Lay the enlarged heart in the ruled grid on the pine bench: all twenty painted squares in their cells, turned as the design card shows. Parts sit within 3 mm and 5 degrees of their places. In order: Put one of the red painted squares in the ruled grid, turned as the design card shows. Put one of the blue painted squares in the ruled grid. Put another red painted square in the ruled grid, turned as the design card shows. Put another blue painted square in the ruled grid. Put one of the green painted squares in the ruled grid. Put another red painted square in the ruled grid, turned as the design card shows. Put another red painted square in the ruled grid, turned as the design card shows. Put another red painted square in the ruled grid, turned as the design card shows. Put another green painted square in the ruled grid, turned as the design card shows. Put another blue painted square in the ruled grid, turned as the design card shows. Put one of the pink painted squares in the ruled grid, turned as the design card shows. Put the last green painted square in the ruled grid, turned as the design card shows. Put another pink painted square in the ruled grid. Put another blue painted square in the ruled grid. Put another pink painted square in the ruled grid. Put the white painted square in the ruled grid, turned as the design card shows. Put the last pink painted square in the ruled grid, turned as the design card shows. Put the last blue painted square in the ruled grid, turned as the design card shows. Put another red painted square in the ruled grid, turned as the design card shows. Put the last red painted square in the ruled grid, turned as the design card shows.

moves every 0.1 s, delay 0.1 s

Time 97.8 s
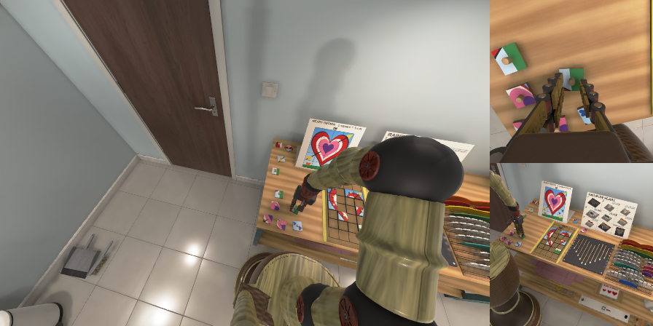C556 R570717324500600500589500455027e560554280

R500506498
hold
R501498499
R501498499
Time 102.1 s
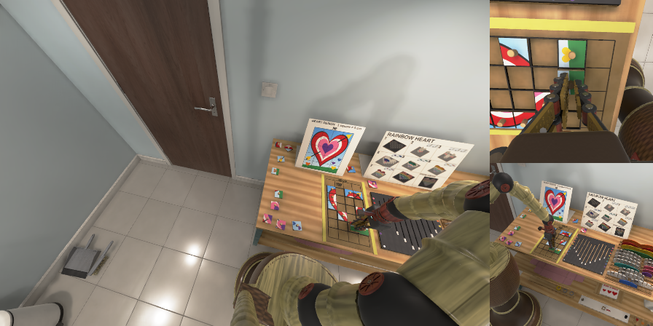C556 R642716298500600500483500401009e598558264

R498505499
R498506499
R499505499
R499504499
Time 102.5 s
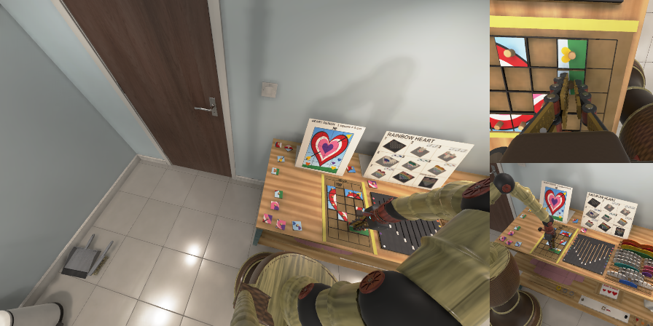C556 R642719298500600500483500401009e599559265

R499502500500500500518
hold
hold
hold
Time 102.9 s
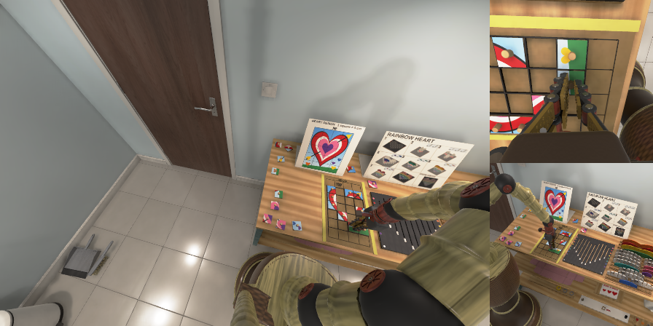C556 R642720298500600500483500401009e600560266

hold
hold
hold
hold
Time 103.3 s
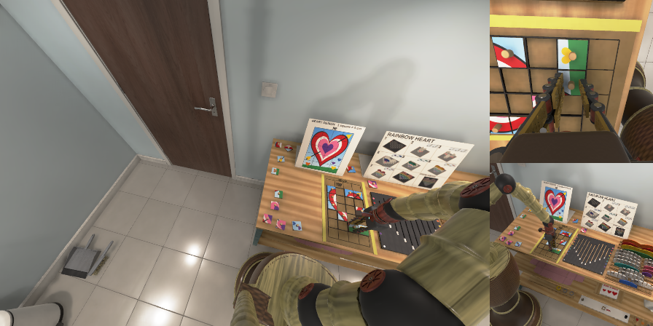C556 R642720298500600500483500401027e600560266

hold
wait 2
R494487499
R486477500500499499500
R466478501500490499500
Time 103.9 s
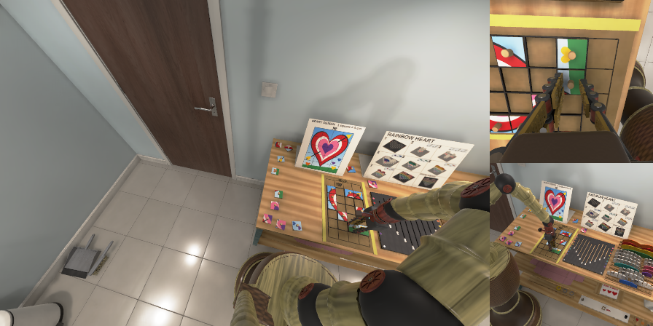C556 R641718298499600500483500401027e598559265

R447487502500479500500
R438493503500467501500
R436497503500458501500
R435499502500455501500
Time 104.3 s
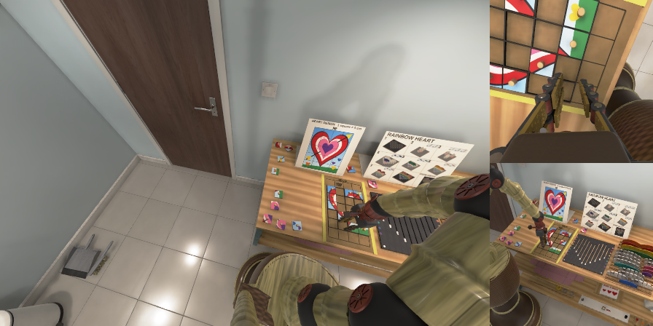C556 R622712299501600500512500401027e586551263

R436499502500454501500
R436499502500454501500
R436500502500454502500
R439501502500454502500
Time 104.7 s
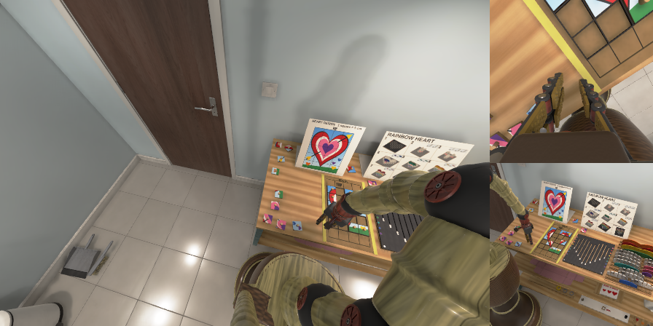C556 R595712301501600500572499430027e571548264

R445503501500456502500
R459506500500463502500
R474508500500472502500
R488506499501484502500
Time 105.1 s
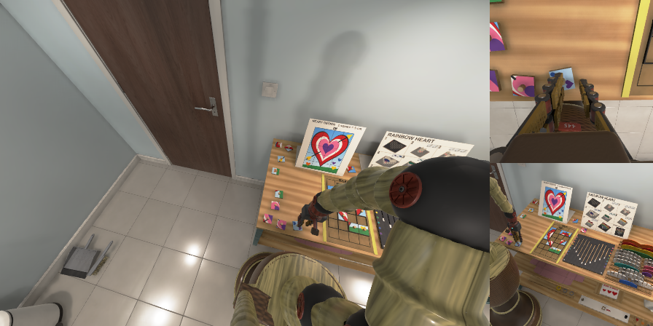C556 R573713302502600499599498486027e561547266

hold
R500499499
R500498499
R500500499
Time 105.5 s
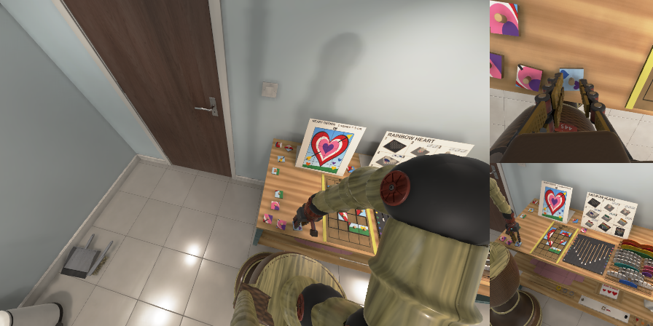C556 R569715302500600500600500500027e560548267

R500505498
R501511498500500500473
R502511498
R501508498
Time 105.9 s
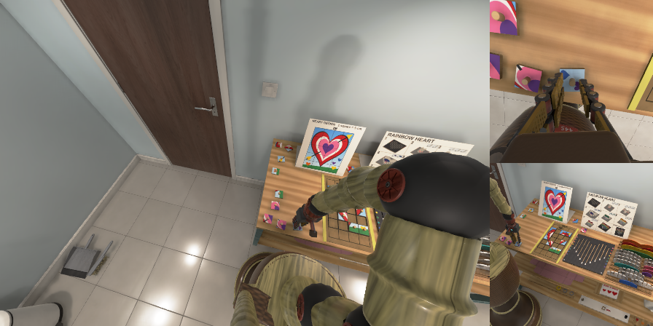C556 R569718302500600500600500500027e560550269

R500504498
hold
hold
hold
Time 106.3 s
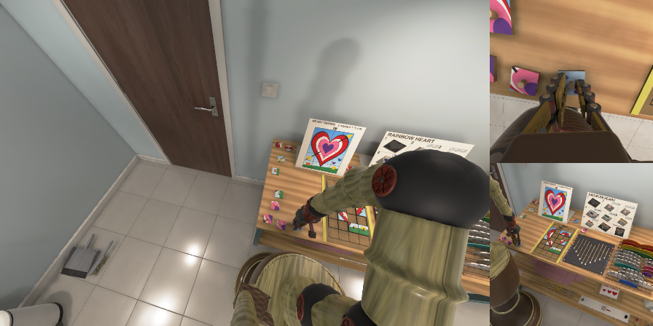C556 R569721301500600500600500500014e561552271

hold
hold
hold
hold
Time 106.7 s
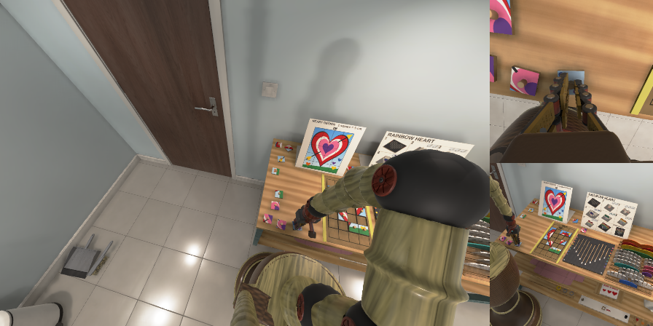C556 R569721301500600500600500500009e561552271

R501498498
hold
hold
hold
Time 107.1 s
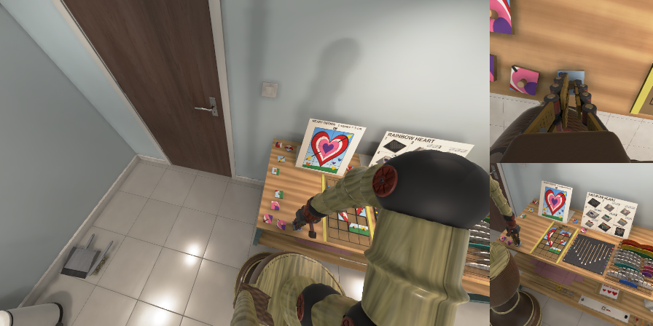C556 R569721301500600500600500500008e561552271

R503486499
R509474500500501500500
R526472501500509500500
R544479502500518500500
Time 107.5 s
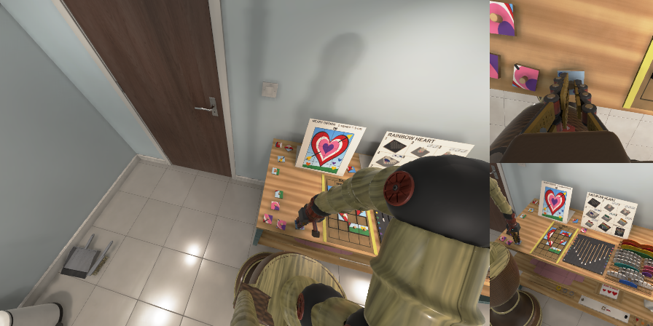C556 R572714301500600501600500498008e561548266

R556488504499528500500
R559494505499535500500
R560497504499538499500
R559498503499538498500
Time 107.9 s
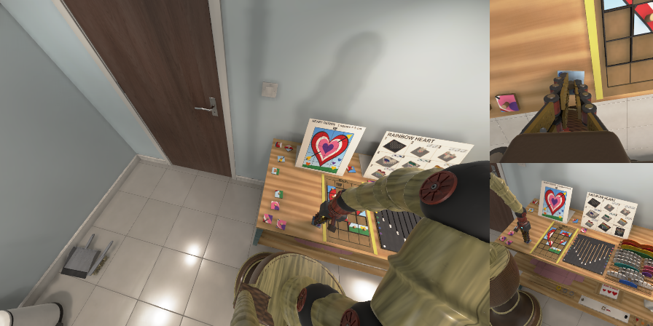C556 R595710303498600500590502456008e570547263

R559499502499538498500
R559499503500539498500
R560499503500539498500
R559499503499539499500
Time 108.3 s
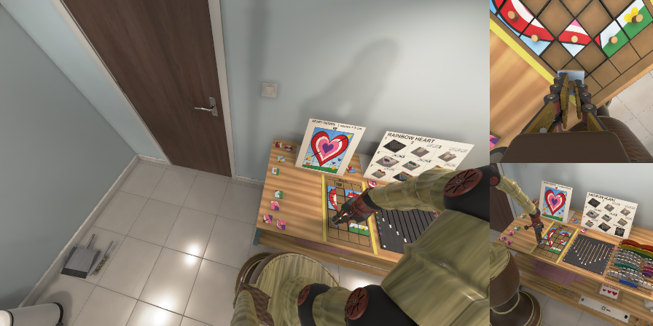C556 R620709305499600500551501414008e583550264

R559499503499539499500
R558501503500537499500
R555504503500531498500
R548507502500524498500
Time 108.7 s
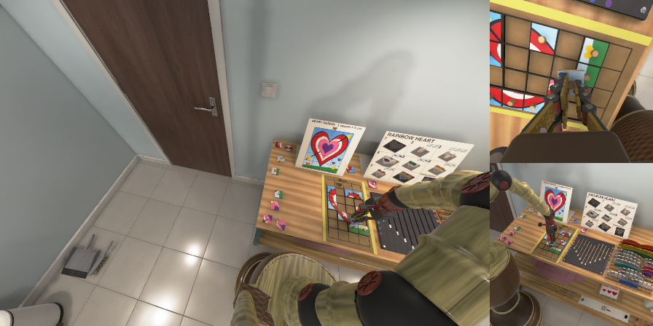C556 R645710306499600500499500400008e596556266

R533512501500513499500
R516514501500505499500
R505510500
hold
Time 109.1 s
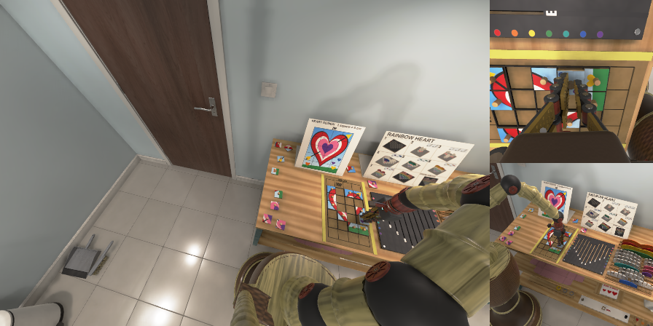C556 R657716307499600500482500402008e605563268

hold
hold
hold
hold
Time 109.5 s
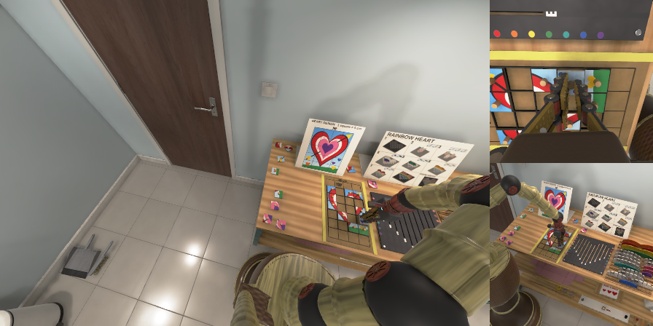C556 R657716307500600500482500402008e606564269

R498499500
hold
R498498500
hold
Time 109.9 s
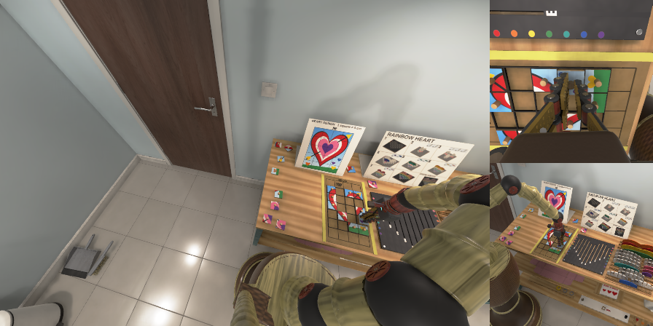C556 R657716307500600500482500402008e606564269

R499498500
hold
R499500500
R498502499500499500500
R498504499
R498505499
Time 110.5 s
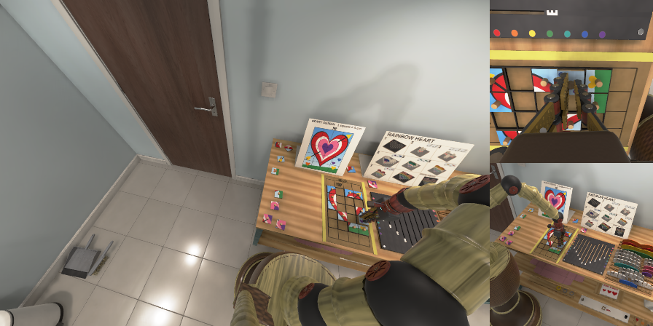C556 R657717307500600500482500402008e606564269

R499504500
R499503500
R499502500500500499518
R499501500
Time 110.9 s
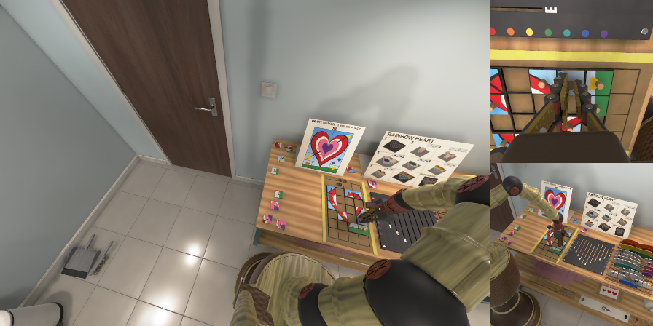C556 R657719307500600500483500402008e607566270

R499500500500500500500
hold
hold
hold
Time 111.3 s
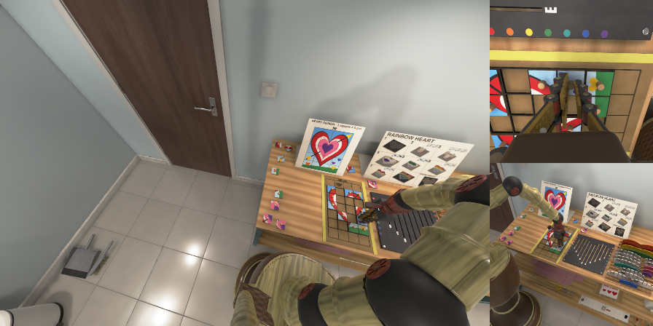C556 R657720307500600500483500402011e607566270

hold
hold
hold
hold
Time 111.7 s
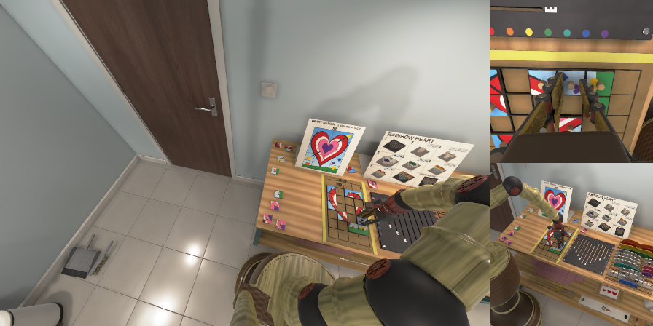C556 R657720307500600500483500402027e607566270

hold
hold
R498498499
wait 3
R495487499
R487477499500499500500
R468477499500493500500
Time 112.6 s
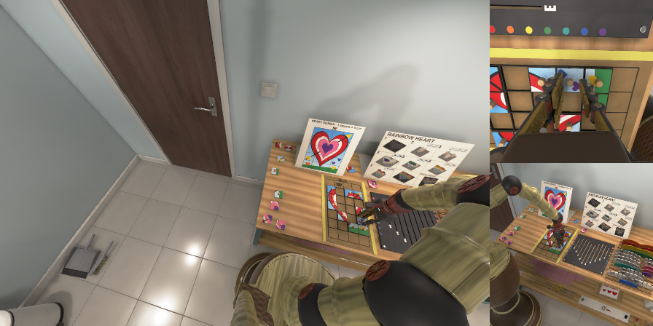C556 R655717307500600500483500401027e605565269

R449486497500485500500
R440493497500477500500
R438496498500472500500
R439498498500469501500
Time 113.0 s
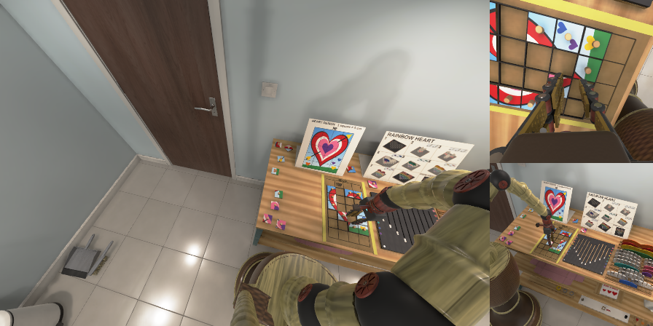C556 R635712306501600500509500400027e594556267

R439499497500468501500
R439499497500469501500
R438499497500469501500
R438499497500468501500
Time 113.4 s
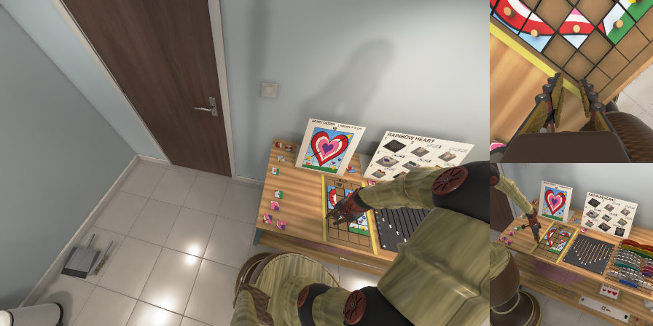C556 R608712305501600500552499415027e580551266

R438499496500468502500
R439499497500469502500
R439499497500469502500
R439500497500468502500
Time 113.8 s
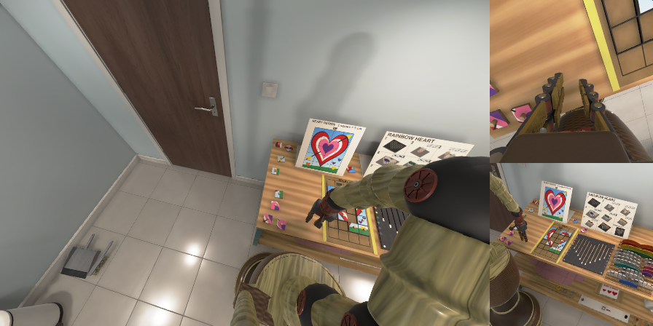C556 R582712305501600500585499448027e567547265

R440500496500468502500
R443501496500469502500
R448503497500470502500
R461506497500474502500
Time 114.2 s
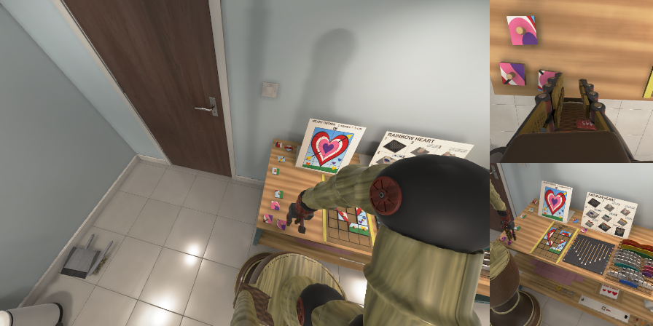C556 R557712303502600499600498492027e554546265

R475507498500480502500
R488505499501489502500
hold
hold
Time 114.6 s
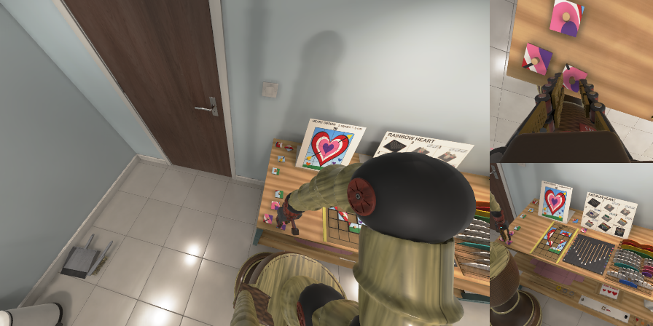C556 R548715303501600500599499516027e548548267

hold
hold
hold
R501499500
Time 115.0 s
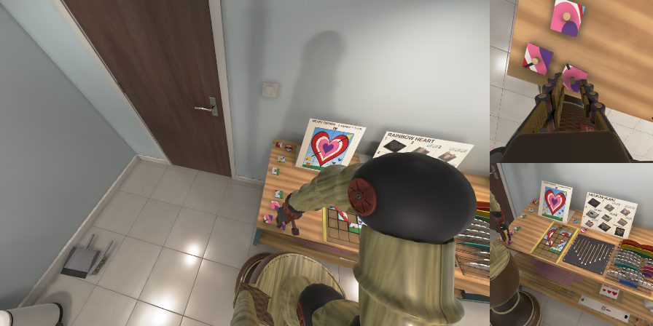C556 R548715303500600500599500516027e548548267

R502499499
hold
hold
hold
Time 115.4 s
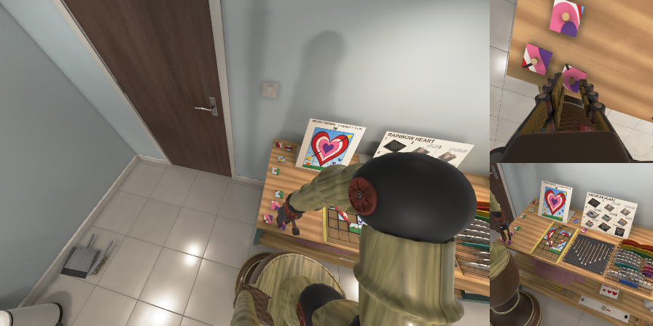C556 R548715303500600500599500516027e548548267

R501506499
R502512499500500500473
R502512498
R501508498
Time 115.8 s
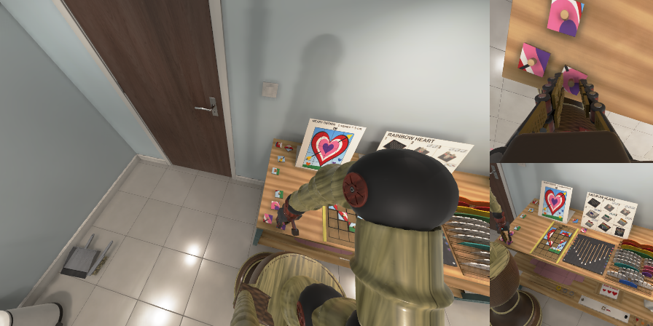C556 R548719303500600500599500516027e549550270

hold
R500500499
hold
hold
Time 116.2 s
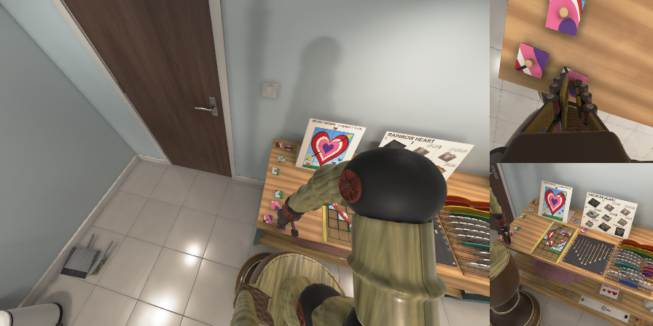C556 R548721303500600500599500516010e549552273

hold
hold
R503486499
R509473501500501500500
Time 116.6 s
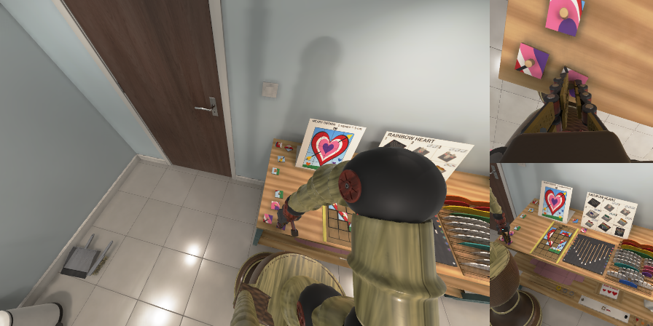C556 R548720303500600500599500516009e549552272

R526471507500507500500
R545478512499513500500
R557487518499520500500
R561494519499526499500
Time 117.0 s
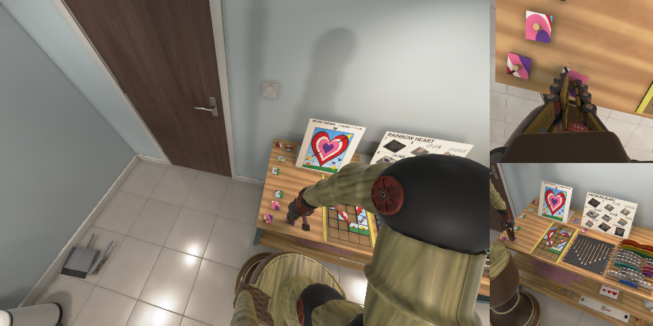C556 R562710307499600500600501503009e554546265

R561498518500528498500
R560499517500528498500
R560499516500528498500
R561498517500528498500
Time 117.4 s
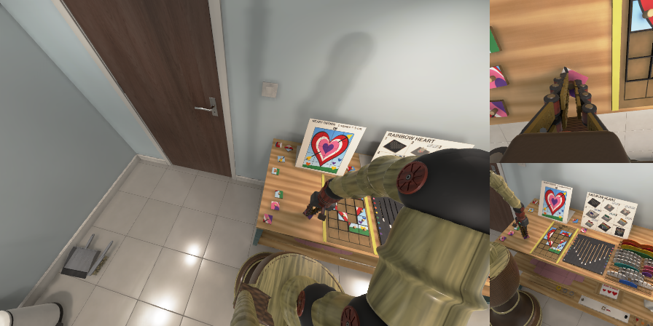C556 R587709315498600500593501462009e566548269

R562498518500528498500
R562499518500528499500
R562499518500528499500
R561499517500528498500
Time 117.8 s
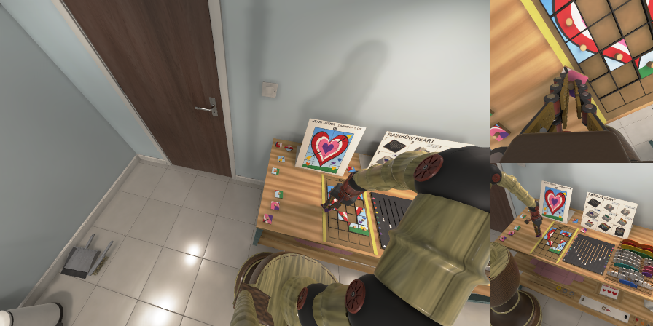C556 R613709323499600500570501428008e579553273

R561500517500528498500
R560501517500527499500
R556503516500523499500
R550507514500517499500
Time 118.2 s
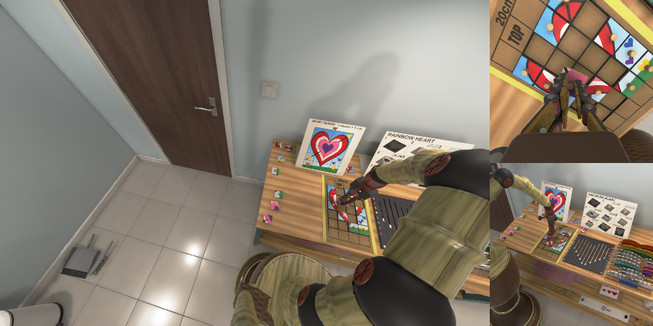C556 R639710331499600500536500407008e593560278

R533512509500509498500
R516515504
R505509501
R500502500
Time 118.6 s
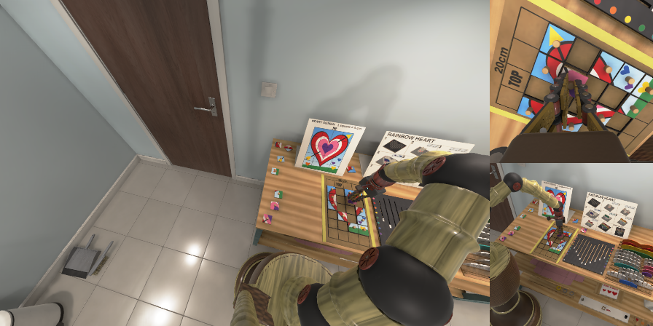C556 R651716334500600499525499403008e601568282

hold
hold
hold
hold
R498498499
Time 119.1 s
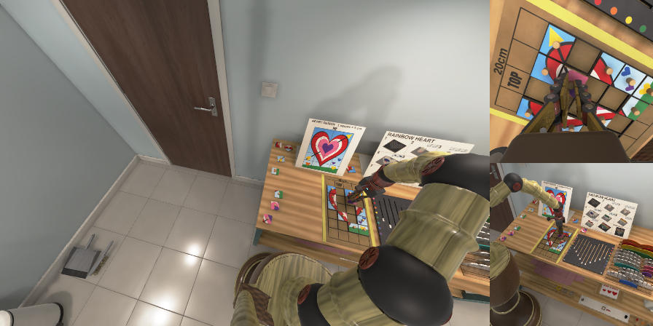C556 R651716334500600500525500403008e602569283

hold
hold
hold
R498501500500501500500
R498504500
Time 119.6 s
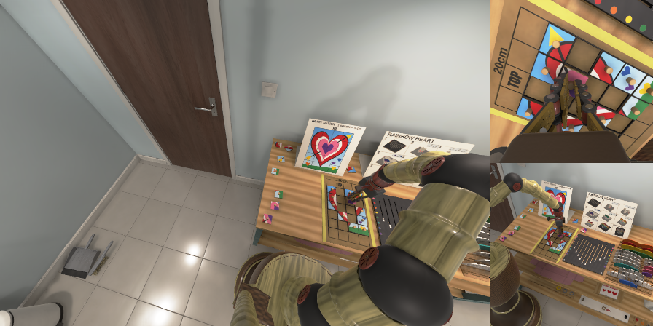C556 R651716334500600500525500403008e602569283

R498505499
R499505499
R499504499
R499503499501500500518
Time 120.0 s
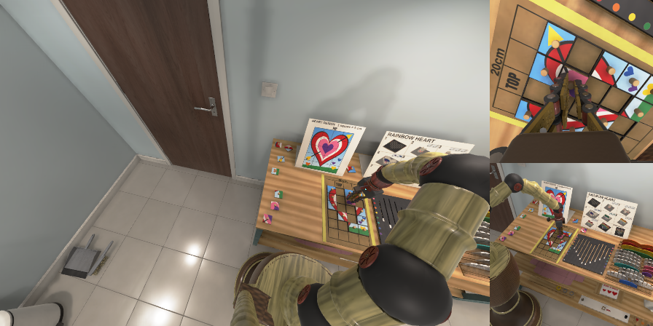C556 R651719334500600500524500403008e602570284

hold
R499501500500500500500
hold
hold
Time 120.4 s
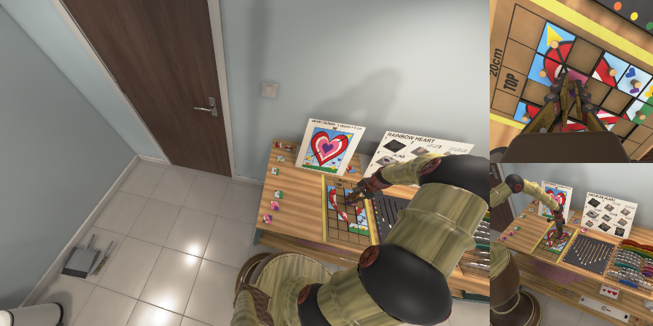C556 R651720334500600500525500403008e603571284

hold
hold
hold
hold
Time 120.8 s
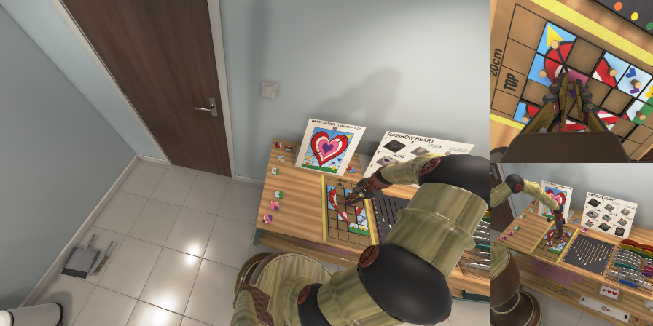C556 R651720334500600500525500403014e603571284

hold
hold
hold
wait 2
R494487499
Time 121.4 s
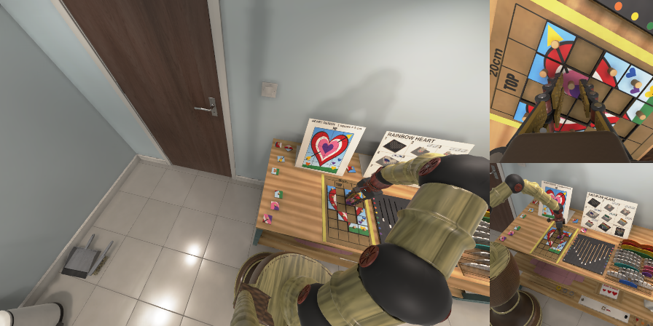C556 R651720334500600500525500403027e603571284

R487477500500499500500
R470478503500495500500
R453487505500489500500
R444493506500483500500
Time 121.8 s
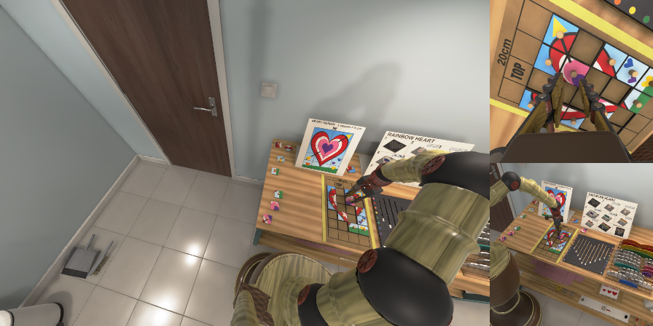C556 R644713335500600500528500404027e597566282

R443496507500478500500
R444498506500476501500
R444499506500476501500
R444498506500476501500
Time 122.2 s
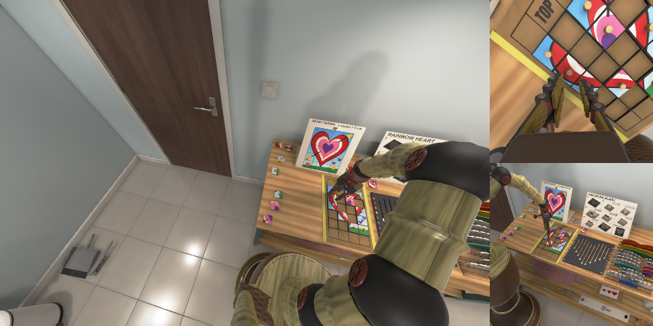C556 R621712338501600500555500416027e585560283

R443498506500476501500
R443498506500476501500
R444499505500476501500
R445499506500476501500
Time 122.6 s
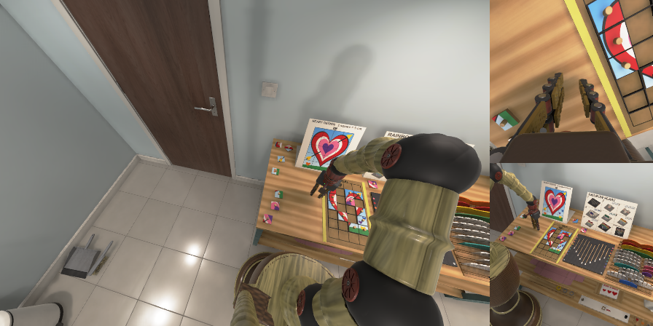C556 R597712341501600500581499441027e573557284

R445499506500476501500
R444499506500476501500
R445499505500476502500
R448501505500476502500
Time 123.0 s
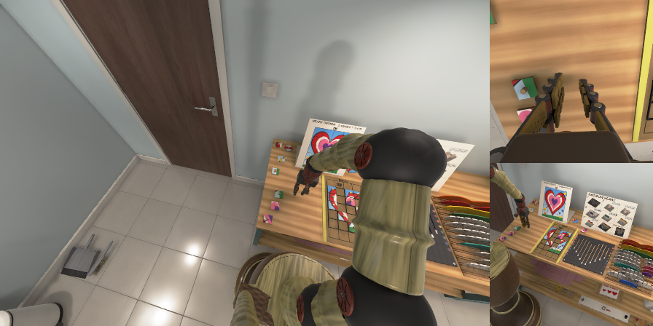C556 R573712344501600500596498473027e560556286

R453503504500477502500
R464506503500481501500
R476507502501485501500
R489504501
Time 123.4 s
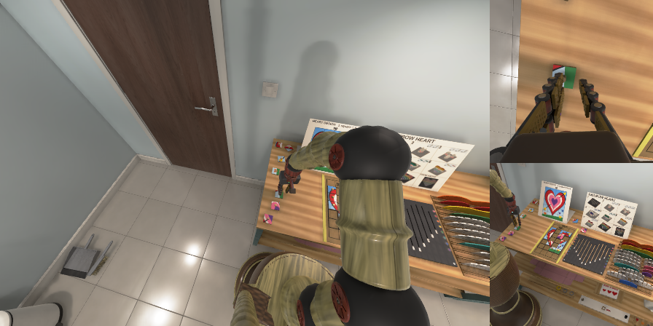C556 R553714346501600499600499506027e551557288

R498500500
R501499499500499501500
hold
hold
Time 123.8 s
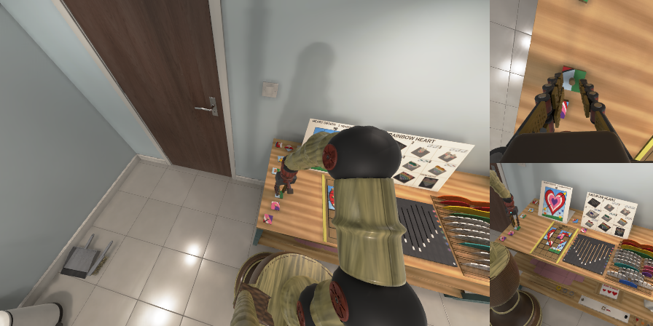C556 R550715346500600500599500513027e549558289

R500498499
hold
R501498498
hold
R501498498
